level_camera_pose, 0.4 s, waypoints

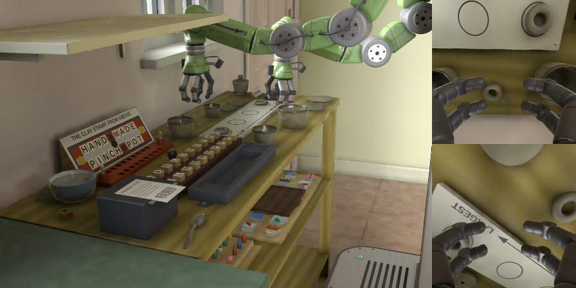R 208 420 1736, -8 100 1, 31 4 -95, 48, tips 19 -32 131, 18 33 131, -18 32 131, -18 -32 131. L -69 365 1568, 0 100 0, -41 0 -91, 48, tips 18 32 131, 18 -32 130, -18 -32 131, -18 32 131. Base. Camera 453, -1 31 95, 100 3 0
R552605684492600501531504405048t500500500i500500500m500500500r500500500 L483591642500600500459500409048t500500500i500500500m500500500r500500500 B500500500

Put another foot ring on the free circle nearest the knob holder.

R567607663500600500552500415048i500501500 Lt500501500
